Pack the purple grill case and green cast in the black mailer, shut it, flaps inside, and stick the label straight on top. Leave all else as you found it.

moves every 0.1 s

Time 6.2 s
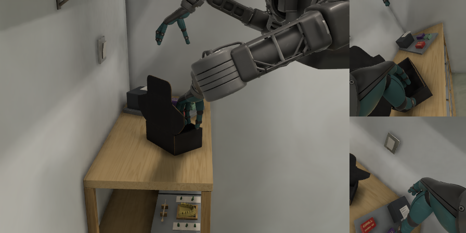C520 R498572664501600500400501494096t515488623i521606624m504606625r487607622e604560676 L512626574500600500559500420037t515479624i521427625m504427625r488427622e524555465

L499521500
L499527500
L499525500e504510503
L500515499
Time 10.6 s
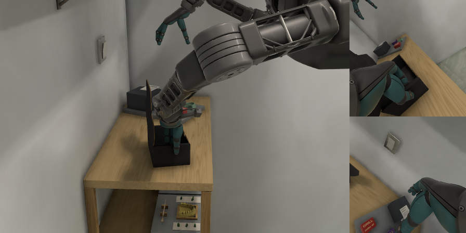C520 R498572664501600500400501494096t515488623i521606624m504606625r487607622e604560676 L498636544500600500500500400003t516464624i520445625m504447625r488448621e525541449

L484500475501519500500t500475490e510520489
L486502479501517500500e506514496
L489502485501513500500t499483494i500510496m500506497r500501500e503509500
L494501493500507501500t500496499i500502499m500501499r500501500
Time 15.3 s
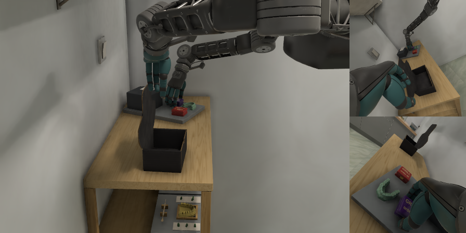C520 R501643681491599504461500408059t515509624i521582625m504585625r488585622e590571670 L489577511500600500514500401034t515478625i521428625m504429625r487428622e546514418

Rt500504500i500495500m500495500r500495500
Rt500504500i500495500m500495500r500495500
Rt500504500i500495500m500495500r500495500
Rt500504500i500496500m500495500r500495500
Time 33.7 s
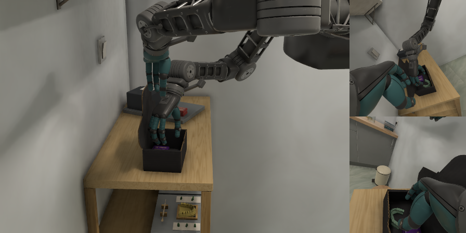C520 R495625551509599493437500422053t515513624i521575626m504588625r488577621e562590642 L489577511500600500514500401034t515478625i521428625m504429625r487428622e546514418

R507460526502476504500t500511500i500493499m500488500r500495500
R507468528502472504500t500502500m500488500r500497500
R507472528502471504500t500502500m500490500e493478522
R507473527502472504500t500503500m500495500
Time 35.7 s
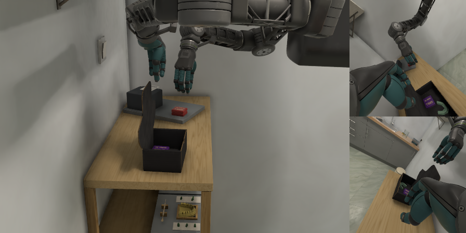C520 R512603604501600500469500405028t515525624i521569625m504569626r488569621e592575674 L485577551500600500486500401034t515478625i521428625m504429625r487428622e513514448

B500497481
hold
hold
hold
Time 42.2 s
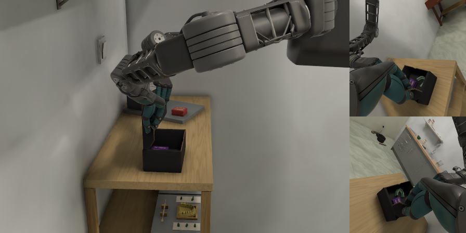C520 R487612579481598494537501407000t516539624i520551624m503553626r488561621e556566655 L480612530483598511443500418000t515463624i522452624m505447625r488441621e519532438

R505501486499528500500 L507501509500474500500e508495491
R503500485499528501500t500519492i500491496m501493496r500499500 L505500510500475500500e505493494
R501500485500528501500 L504499511500475500500
R499500485500529500500 L502499511500475500500
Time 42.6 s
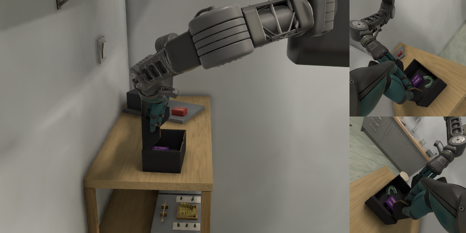C520 R488612574479598502496501400000t516539624i521552624m504551625r488561621e561569658 L482612533479598504477499403000t516463624i522451624m505448625r488441621e521529435

R499501485499528501500 L502500511501476500500m500505497r500501500
R502503487500522506500 L504502508502480505500e504507497
R506505489501516510500 L508504506502485509500e510517491
R511508492501509514500 L513507502503491514500m500502499r500501500e516524488
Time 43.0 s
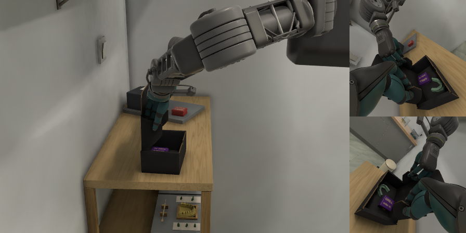C520 R489613569474596509464499407000t514539624i521552624m504551625r489558620e564573657 L483613537472596500506502400000t516463624i522451624m505449623r488442621e523531434

R514510494502504518500 L515509499504496518500e521527486
R516512496503501519500 L517511497504499520500e525530486
R516514496503500520500t505520493i499490496m500495498r499502501 L516512497503500520500e525529487
R515515497503500520500 L514513497503500521500
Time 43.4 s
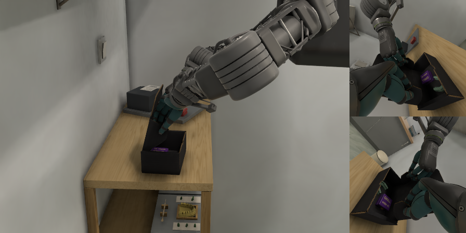C520 R494616568449585513462492408000t513538624i521552624m504551625r489558620e574580660 L489616537448585504507509401000t516463624i522451625m505450624r488443621e532543428

R515517497504500520500 L513515497503499521500
R513518497504500520500 L512516497503499521500
R512519497504499520500 L511516497503499521500i498513495r500501500
R511520497504500521500t506520492i500489495r499500500 L510517497503500522500
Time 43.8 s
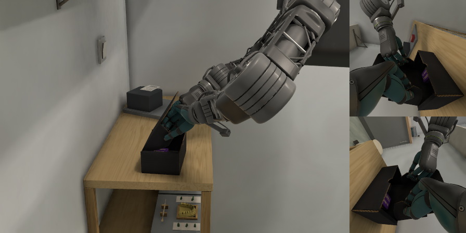C520 R498621567427566517466485407000t513539624i520552624m503551625r488559621e589588658 L493622536425566507504515401000t516463624i522450625m505450624r488443621e539552427

R510521497504500522500 L509519498503500522500
R508521497504500520500 L507519498503499521500
R506519498503500517500 L505517498503499518500i497513493m499500500r500501500
R505514499503499511500 L503511498501500512500
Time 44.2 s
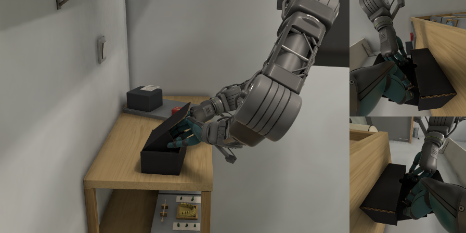C520 R501627567411541519471480406000t513539624i521552624m503551625r488558620e607597649 L496628535410542510499520402000t516464624i522451625m505450623r488444621e544562430

R502506501503498501500t507520492m501496498 L500503498497501502500
R498498503503498493500 L497496497494503495500m500502499
R496494505504497489500 L495492497493504492500
R496494505505496488500 L496491496492504490500
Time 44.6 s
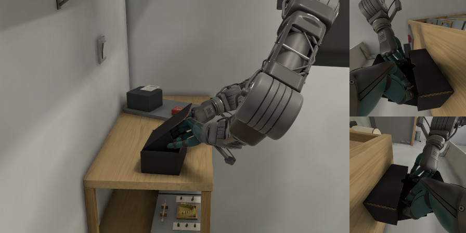C520 R501627567412545517474485405000t514539624i521552624m504551625r488559621e602594654 L496627534411545511495514401000t516463624i520451625m504450623r488445621e544559428

R496494506505495487500 L496491497492505490500
R496494506504496488500 L496491496493505491500
R497495506504496489500 L496492496494505492500
R498497505504497491500t503511497i499494498m500497499 L498494498495504494500t500490496i500507497
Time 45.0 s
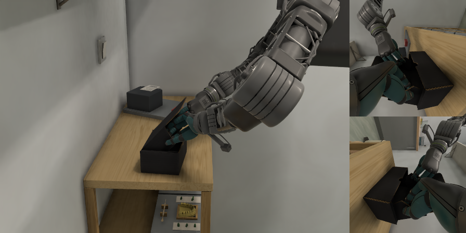C520 R500624568419557514479494402000t514539624i521552624m504552625r487559621e590585662 L494624533419557512489505401000t516463624i520451625m504450623r488445621e542552425

Rt500501500i500499500m500499500 Lt500499500i500501500m500501500
Rt500498500i500502500m500502500r500502500 Lt500502500i500498500m500498500r500498500
Rt501497500i500504500m500504500r500505500 Lt500503500i500496500m500496500r500495500
Rt501492500i500511501m500511500r500510500 Lt500508499i500485501m500489500r500491500
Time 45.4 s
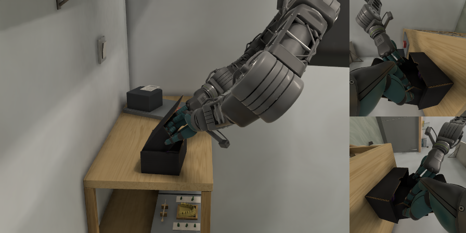C520 R500624569422560514480497402003t514536625i521554625m504554626r487561620e587583663 L494623533421560512488503401003t515467624i520449625m504448623r488443621e541550425

Rt501490499m500512499r500507501 Lt500508499i500487500m500489501r500493501
Rt501493499i500507500r500501501 Lt500507500i500491500m500491501r500495501
Rt501498500i500503500m500503500 Lt500502500i500497500m500496501
Rt500501501 Lt500497501m500498501
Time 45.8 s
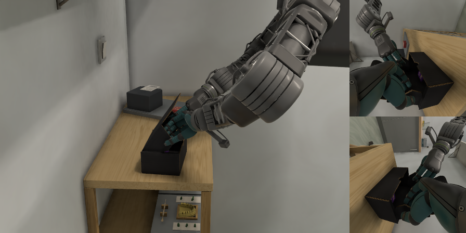C520 R500624569422560514480497402022t515527624i521564625m504565625r487566621e587583663 L494623533421560512488503401023t515475624i521436625m504436624r488436622e541550425

hold
R504496500t500497500i500505500m500505500r500505500 L503498499
R512489498m500505500 L509492497
R521479498499500495500 L514486491500499497500
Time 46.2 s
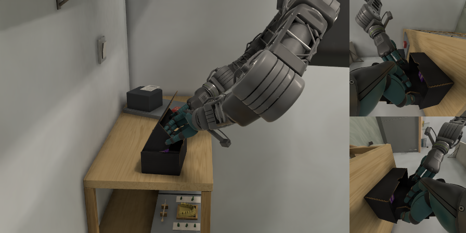C520 R502621569421560514480497402027t515526625i521568625m504568625r487569622e587583664 L496622533420559512488503401021t515472625i521436625m504436625r488435622e542549424

R526469497498499486500 L514481481500499491500
R524466498497499481500t500499500 L508480475500499487500
R518472498497499480500 L501483474500498486500
R514479499498499482500 L498488476500498486500
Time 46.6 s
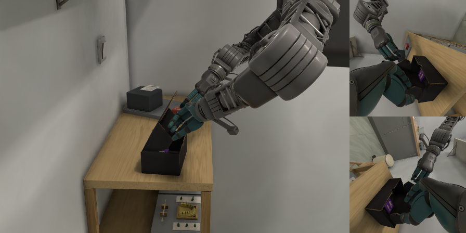C520 R513610568437577511481498402030t515524624i521569625m504570625r487570622e582575669 L500615523431571510491505401020t515471625i521436625m504436625r488435622e549536418

R511481500498499483500 L496490477500498486500t500504500i500495500m500495500r500495500
R508484499498499485500 L493493482499499488500t500514500i500485500m500485500r500486500
R506487499498499487500 L492496488499499489500r500486500
R505488499499500488500 L492497492499500490500
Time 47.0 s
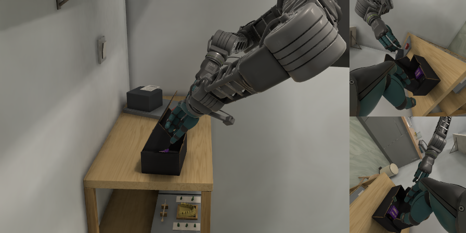C520 R517604567453588508483499402030t515524624i521569625m504570625r487570622e576570670 L498612516443581508494506400038t515479625i521426625m504426625r488426622e553528416

R505489499499500488500 L491497492499500490500
R504489498498500487500 L489498492499500489500
R503488498498500485500 L483501497499500487500t500501500
R502487498497500482500 L477505503498501485500
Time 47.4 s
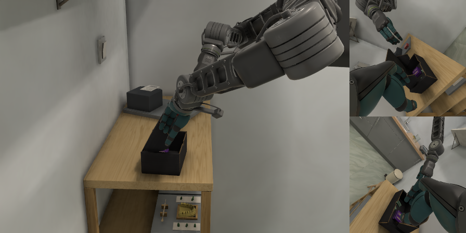C520 R520599566473596505483501401030t515524624i521569625m504570625r487570622e571567669 L493612512458590507496505400049t515485625i521421625m504421625r488420622e551529416

R500487497497500480500 L471507507497503483500
R498488496497501476500 L464509510496504481500e461525522
R496489494496501473500 L458511514496504478500
R492490493496501472500 L455512518496503477500
